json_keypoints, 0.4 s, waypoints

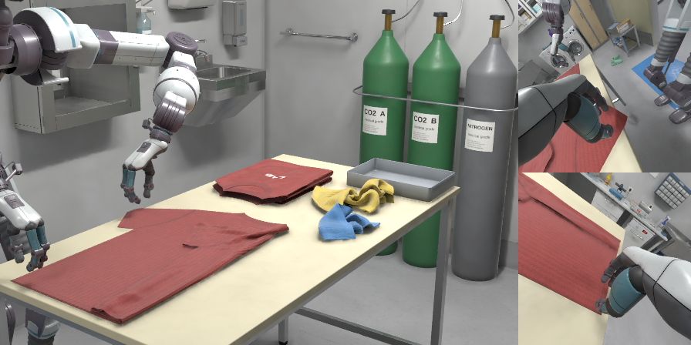R 527 -273 57, 0 0 -100, 100 0 0, 40, tips 21 28 153, 30 88 154, 6 88 154. L 402 228 56, 0 0 -100, 1 100 0, 33, tips 21 -32 153, 30 -85 154, 6 -85 154. Base. Camera 1918 -1256 764, -56 77 -29, 81 59 0
{"right": {"points": [526.9, -272.5, 177.3, 497.5, -272.8, 57.2, 557.1, -272.9, 57.4], "thumb": [21.1, 28.1, 152.9], "index": [29.9, 88.3, 154.5], "middle": [5.9, 87.9, 154.2]}, "left": {"points": [401.6, 227.7, 176.2, 402.3, 254.0, 56.1, 401.9, 201.2, 56.2], "thumb": [21.2, -31.5, 153.3], "index": [29.8, -84.7, 154.4], "middle": [5.8, -84.8, 154.2]}, "base": [0.0, 0.0, 0.000]}

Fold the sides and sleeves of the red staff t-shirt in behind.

{"right": {"points": [528.6, -274.1, 141.9, 499.7, -275.3, 21.7, 559.3, -275.3, 22.2], "thumb": [21.4, 28.4, 152.9], "index": [29.9, 87.9, 154.5], "middle": [6.0, 88.0, 154.2]}, "left": {"points": [401.9, 224.4, 144.1, 402.5, 250.6, 24.0, 402.1, 197.9, 24.1], "thumb": [21.0, -31.6, 153.3], "index": [29.7, -84.3, 154.1], "middle": [5.8, -85.5, 154.3]}}
